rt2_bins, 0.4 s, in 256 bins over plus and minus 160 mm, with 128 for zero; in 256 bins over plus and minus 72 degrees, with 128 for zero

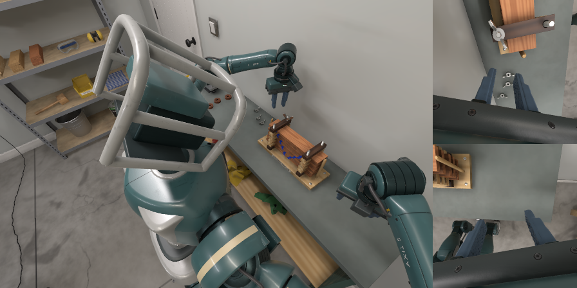R 376 -278 218, 25 7 -97, 26 -97 0, 64. L 530 158 191, 0 0 -100, -91 41 0, 30. Base. Camera 6 -294 750, 27 59 -76, 84 -53 -11

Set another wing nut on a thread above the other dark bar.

0 128 128 128 128 128 128 107 129 168 77 128 128 62 186 128 128 128
